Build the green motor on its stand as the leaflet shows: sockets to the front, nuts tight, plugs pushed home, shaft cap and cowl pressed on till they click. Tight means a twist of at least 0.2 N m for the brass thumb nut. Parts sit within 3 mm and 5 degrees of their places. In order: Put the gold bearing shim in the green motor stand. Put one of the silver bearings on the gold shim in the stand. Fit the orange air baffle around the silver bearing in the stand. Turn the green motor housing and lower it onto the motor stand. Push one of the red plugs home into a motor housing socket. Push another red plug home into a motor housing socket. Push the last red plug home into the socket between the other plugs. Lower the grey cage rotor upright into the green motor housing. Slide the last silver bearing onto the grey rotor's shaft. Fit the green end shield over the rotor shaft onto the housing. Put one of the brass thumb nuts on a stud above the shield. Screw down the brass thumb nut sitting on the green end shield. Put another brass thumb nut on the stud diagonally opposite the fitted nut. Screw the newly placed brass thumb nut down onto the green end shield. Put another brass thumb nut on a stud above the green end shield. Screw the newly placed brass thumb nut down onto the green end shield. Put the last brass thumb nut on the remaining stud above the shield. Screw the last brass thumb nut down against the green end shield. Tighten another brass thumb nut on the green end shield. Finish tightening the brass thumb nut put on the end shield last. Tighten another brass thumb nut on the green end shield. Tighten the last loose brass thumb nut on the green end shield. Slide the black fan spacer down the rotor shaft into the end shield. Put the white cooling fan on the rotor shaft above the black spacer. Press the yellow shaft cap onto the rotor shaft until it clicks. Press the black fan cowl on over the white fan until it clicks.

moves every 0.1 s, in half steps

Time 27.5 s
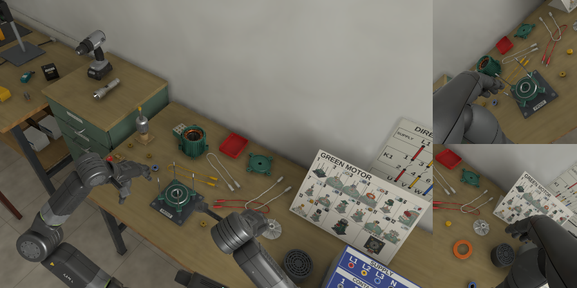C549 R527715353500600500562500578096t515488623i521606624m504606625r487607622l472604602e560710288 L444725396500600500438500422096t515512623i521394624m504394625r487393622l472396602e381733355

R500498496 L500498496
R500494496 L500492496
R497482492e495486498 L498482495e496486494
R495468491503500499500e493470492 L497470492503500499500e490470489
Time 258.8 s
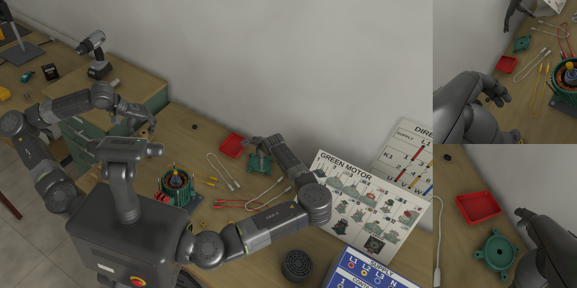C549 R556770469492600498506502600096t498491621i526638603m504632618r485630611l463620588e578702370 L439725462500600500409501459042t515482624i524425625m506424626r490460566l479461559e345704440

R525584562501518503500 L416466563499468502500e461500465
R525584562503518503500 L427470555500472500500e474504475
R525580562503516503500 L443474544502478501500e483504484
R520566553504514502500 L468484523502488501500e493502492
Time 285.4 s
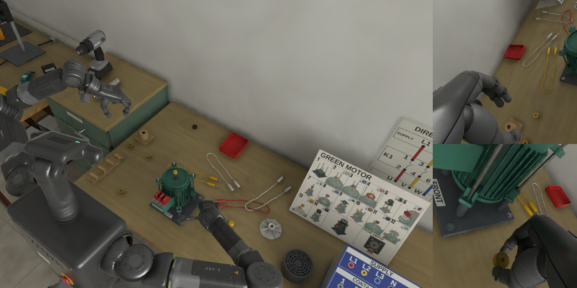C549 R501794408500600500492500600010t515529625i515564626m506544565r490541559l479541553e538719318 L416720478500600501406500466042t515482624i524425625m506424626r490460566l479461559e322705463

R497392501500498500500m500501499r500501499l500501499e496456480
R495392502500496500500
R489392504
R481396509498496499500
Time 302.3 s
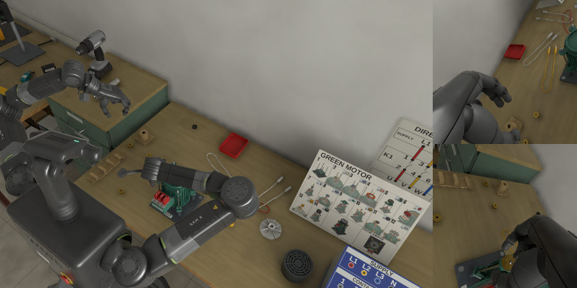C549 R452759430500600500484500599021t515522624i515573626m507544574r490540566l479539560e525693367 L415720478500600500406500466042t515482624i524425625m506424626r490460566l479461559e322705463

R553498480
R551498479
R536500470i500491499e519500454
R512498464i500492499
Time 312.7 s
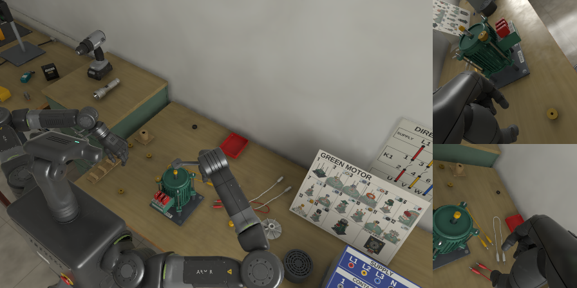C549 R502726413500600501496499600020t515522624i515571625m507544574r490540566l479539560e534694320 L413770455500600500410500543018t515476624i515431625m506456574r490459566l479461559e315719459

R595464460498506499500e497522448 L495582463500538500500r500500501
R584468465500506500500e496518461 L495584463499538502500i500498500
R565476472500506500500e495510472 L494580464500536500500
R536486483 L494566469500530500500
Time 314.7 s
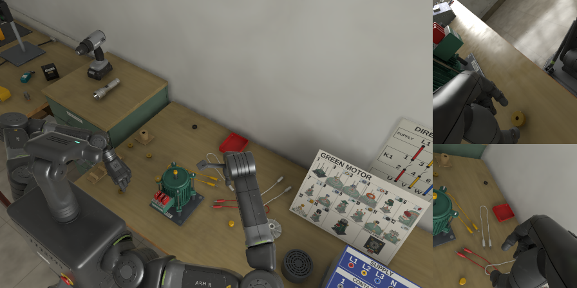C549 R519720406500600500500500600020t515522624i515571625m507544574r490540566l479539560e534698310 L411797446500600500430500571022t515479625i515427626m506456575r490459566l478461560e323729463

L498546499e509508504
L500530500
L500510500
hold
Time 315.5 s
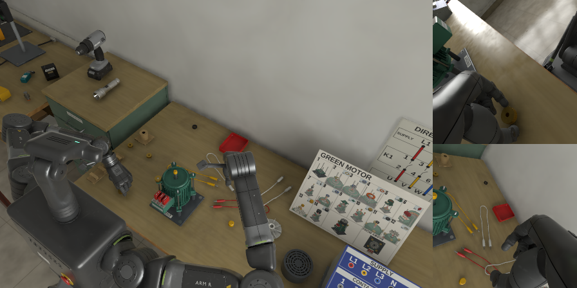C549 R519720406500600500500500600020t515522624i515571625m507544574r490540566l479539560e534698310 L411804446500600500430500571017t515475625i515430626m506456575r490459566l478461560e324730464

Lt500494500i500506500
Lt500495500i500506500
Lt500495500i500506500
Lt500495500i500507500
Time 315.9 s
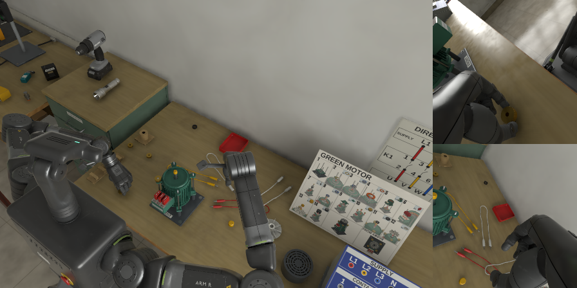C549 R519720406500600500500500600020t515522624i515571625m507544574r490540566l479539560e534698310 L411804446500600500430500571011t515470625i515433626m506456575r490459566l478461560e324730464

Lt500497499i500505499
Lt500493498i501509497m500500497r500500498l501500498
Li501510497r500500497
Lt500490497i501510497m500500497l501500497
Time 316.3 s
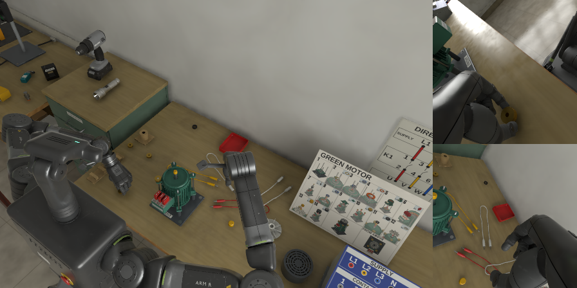C549 R519720406500600500500500600020t515522624i515571625m507544574r490540566l479539560e534698310 L411804446500600500430500571010t515470625i515435626m506456572r490460564l479461558e324730463

Lt500491498m500500497r500500497
Lm500500497r500500497l501500498
Lm500500497r500500497l500500498
hold
L500496500m500500497r500500497l500500498
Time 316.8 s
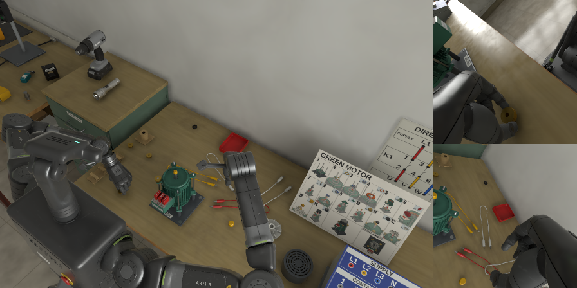C549 R519720406500600500500500600020t515522624i515571625m507544574r490540566l479539560e534698310 L411804446500600500430500571009t515470625i515435626m506456568r490460561l479461555e324730464

L500472500
L504444500
L525422494m500499498r500499499l500499499
L550414486500502500500
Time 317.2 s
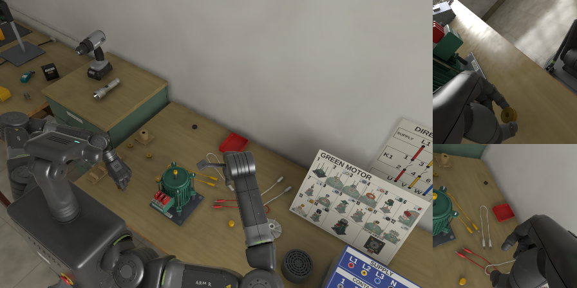C549 R518720406500600500500500600020t515522624i515571625m507544574r490540566l479539560e534698310 L413794445500600500430500571010t515470625i515435626m506456566r490460559l479460553e324728464

L566410481
L567412482500504500500r499499499l500499499
L567412482e567470531
L567410482498502499500e575464528
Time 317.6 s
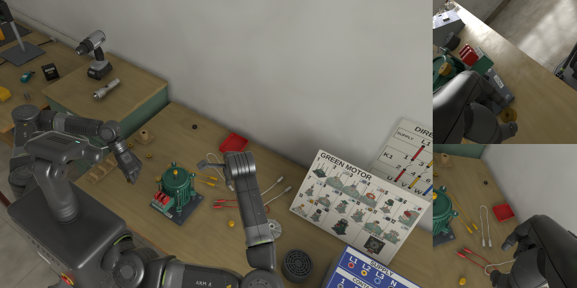C549 R519720406500600500500500600020t515522624i515571625m507544574r490540566l479539560e534698310 L427776442500600501431500573010t515470625i515435626m506455565r490458558l478459552e336724470

L567410482498502499500e573464524
L566412481500502500500e577464519
L566412481500502500500e577462515
R498498499 L567412482500504500500e581460510
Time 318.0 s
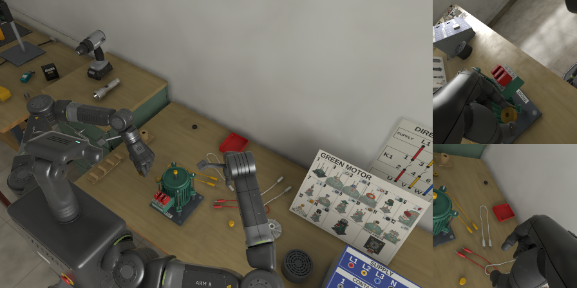C549 R519720406500600500500500600020t515522624i515571625m507544574r490540566l479539560e534698310 L441758438500600500432500574010t515470625i515435626m506455565r490458557l478459552e352716475

L573420485e583458505
L581428486
L590444490500502500500
L597462494501504498500
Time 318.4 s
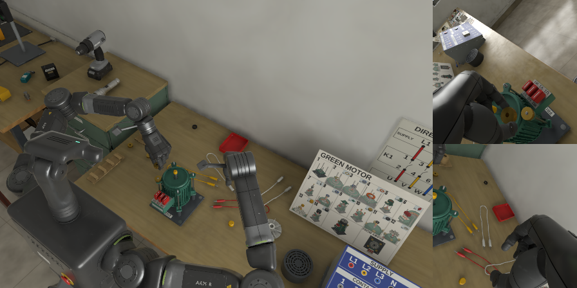C549 R519720406500600500500500600020t515522624i515571625m507544574r490540566l479539560e534698310 L458743436499600500434500575010t515470625i515435626m506455565r490458557l478459552e371708475

L604486499
L606506504501502498500e598500477
L599528510500502500500e594508472
L589540512501502498500e586518471
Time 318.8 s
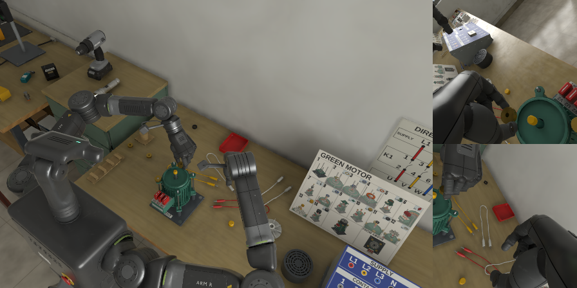C549 R519720406500600500500500600020t515522624i515571625m507544574r490540566l479539560e534698310 L481744436499600500436500576010t515470625i515435626m506455565r490458557l478459552e393708470

L559548509e553524480
L528548506
L506530505501500498500
L499510502
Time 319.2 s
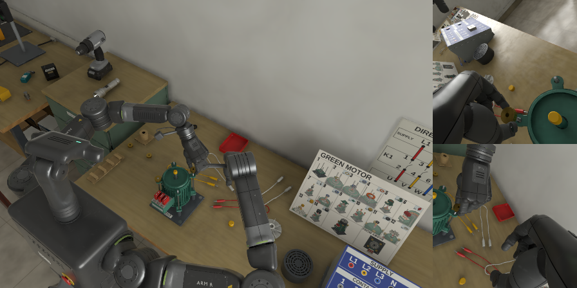C549 R519720406500600500500500600020t515522624i515571625m507544574r490540566l479539560e534698310 L489753438499600500436500577010t515470625i515435626m506455565r490458557l478459552e400712467

hold
hold
hold
hold
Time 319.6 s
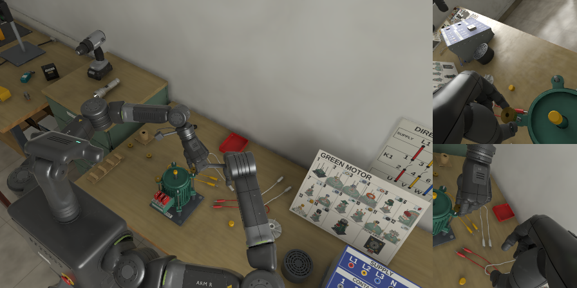C549 R519720406500600500500500600020t515522624i515571625m507544574r490540566l479539560e534698310 L490753438500600500436500577010t515470625i515435626m506455565r490458557l478459552e400712467

L496498500
L494498499
hold
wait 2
L498500499
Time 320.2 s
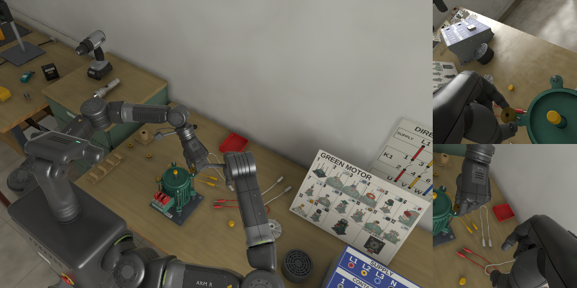C549 R519720406500600500500500600020t515522624i515571625m507544574r490540566l479539560e534698310 L489753438500600500436500577010t515470625i515435626m506455565r490458557l478459552e400712468

L498504499
L498506499
L498508499
L498508499
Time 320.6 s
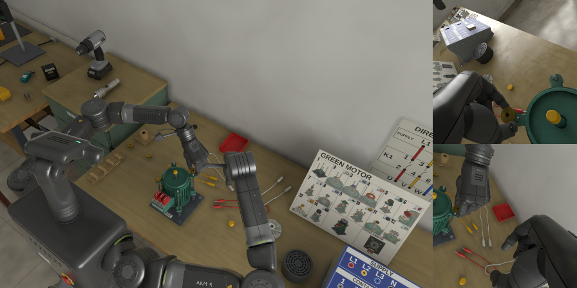C549 R519720406500600500500500600020t515522624i515571625m507544574r490540566l479539560e534698310 L490754438500600500436500577010t515470625i515435626m506455565r490458557l478459552e400713468

L498508499
L498508499
L496508500
L496508500
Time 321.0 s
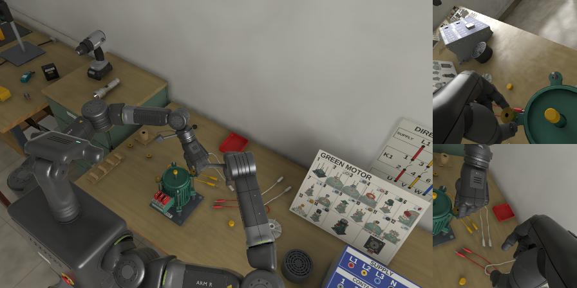C549 R519720406500600500500500600020t515522624i515571625m507544574r490540566l479539560e534698310 L490756438500600500436500577010t515470625i515436625m506455565r490458557l478459552e400714468

L496510498
L498510499t501490497i501508498r500499500
L498508499
L498506499
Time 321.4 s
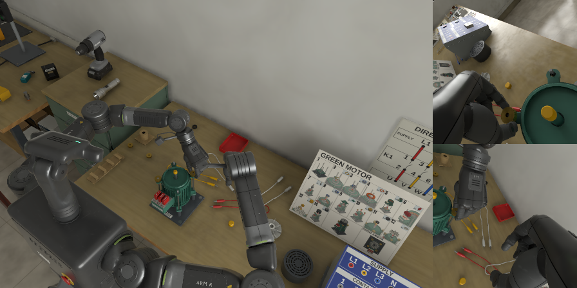C549 R519720406500600500500500600020t515522624i515571625m507544574r490540566l479539560e534698310 L489759438500600500436500577010t515470625i515436625m506455565r490458557l478459552e400716468

hold
L498496499
hold
hold
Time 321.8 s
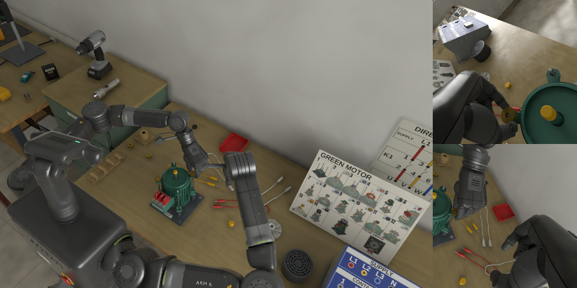C549 R519720406500600500500500600020t515522624i515571625m507544574r490540566l479539560e534698310 L489759438500600500436500577010t515470625i515436625m506455565r490458557l478459552e400716468

hold
hold
hold
Lt500495499i500504499
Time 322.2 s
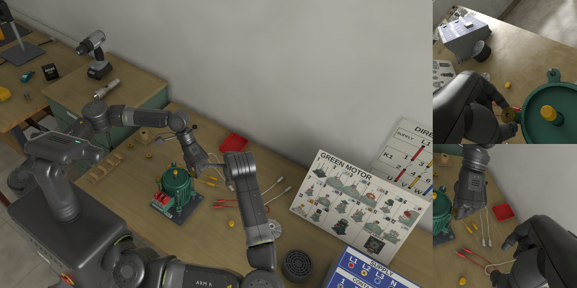C549 R519720406500600500500500600020t515522624i515571625m507544574r490540566l479539560e534698310 L489759438500600500436500577010t515470625i515436625m506455565r490458557l478459552e400716468

Lt500499500i500500501
Lt500501500i500499500
L498498499t500501500i500498500
Lt500502499i500498499
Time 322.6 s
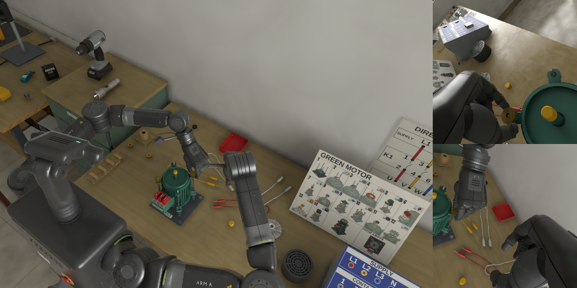C549 R519720406500600500500500600020t515522624i515571625m507544574r490540566l479539560e534698310 L490759438500600500436500577013t515473625i515434626m506455565r490458557l478459552e400716468

Lt500502500i500497500
Lt500506500i500496500m500500502r500501502l500500502
Lt500504500m500499504r500502504l500500503
Lm500501506l500500503
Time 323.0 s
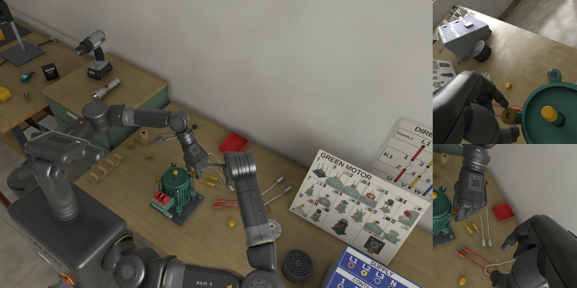C549 R519720406500600500500500600020t515522624i515571625m507544574r490540566l479539560e534698310 L490759438500600500436500577020t515477625i515430626m506455567r490459560l478459554e400716468

Lm500500504r501502504l501502504
hold
Lm500500502r500500502l500500502
Lr500500502l500500502
Lm500500502
Lm500500502r500500502
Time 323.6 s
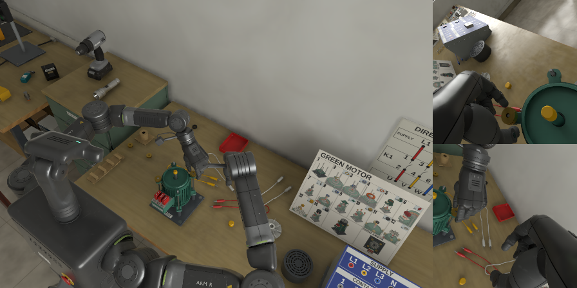C549 R519720406500600500500500600020t515522624i515571625m507544574r490540566l479539560e534698310 L490759438500600500436500577020t515477624i515429626m507456572r490461565l478460559e400716468

L504498506
L516496518
L506496520m500501501
L475498513501500498500
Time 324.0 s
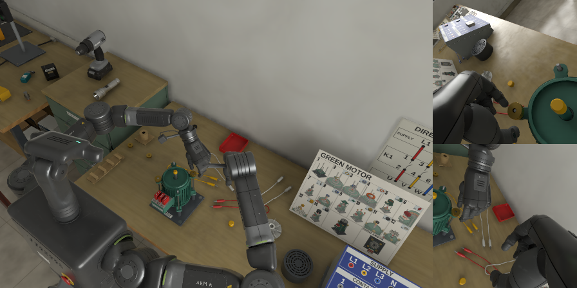C549 R519720406500600500500500600020t515522624i515571625m507544574r490540566l479539560e534698310 L492759441500600500436500577020t515477624i515429626m507456574r490460566l478461559e402716467

L449498501
L442496491
L447500496
L455500517i502513499
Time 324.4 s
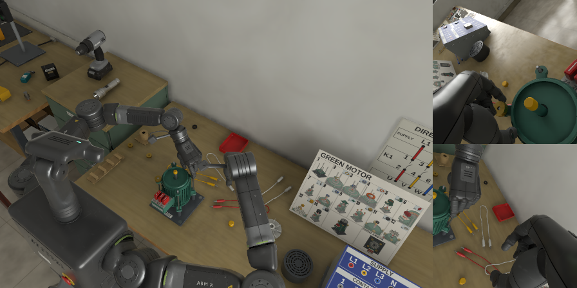C549 R519720406500600500500500600020t515522624i515571625m507544574r490540566l479539560e534698310 L483758440501600501436500577024t511478624i514420626m507457574r490460566l478461559e393717471

L479500528i501514498e487498505
L515500520t504499500e519496493
L540502518t501499500i501512498e547498484
L555502523i500512498e551500479
